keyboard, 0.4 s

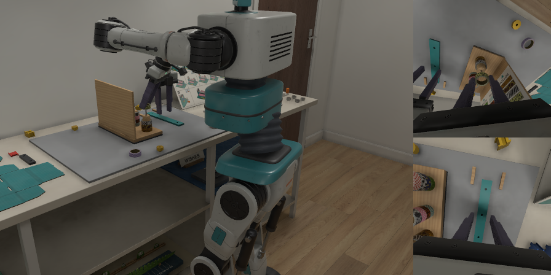R -182 504 1559, -1 100 0, 68 0 73, 48. L -232 418 1368, -42 90 10, -25 -1 -97, 41. Base. Camera 1359, 1 38 93, 100 -2 0

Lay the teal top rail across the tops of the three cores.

R> f6 L> d2 f7 s1 l1 x4
